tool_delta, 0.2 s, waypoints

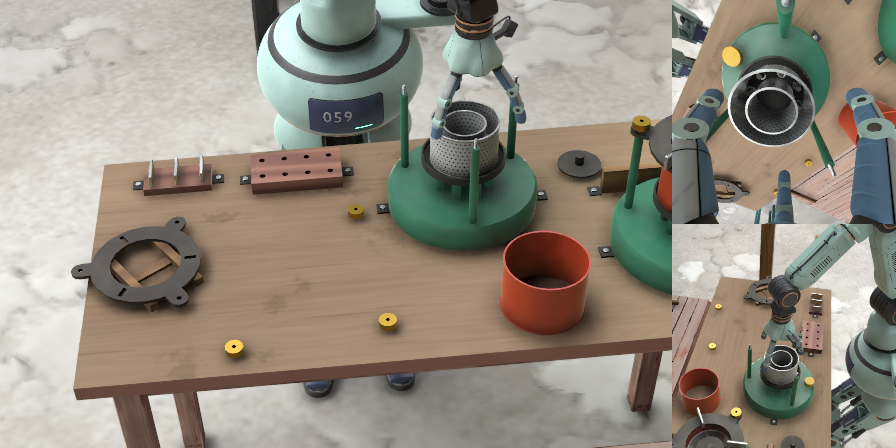R 169 1074 1505, -1 100 -1, 24 -1 -97, 142, tips 0 -81 147, 71 41 147, -71 42 147. Base. Camera 1289, -3 66 75, 100 5 0

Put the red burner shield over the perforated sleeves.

R507546491500500500500t500498499i500500500m500499500 B500500500
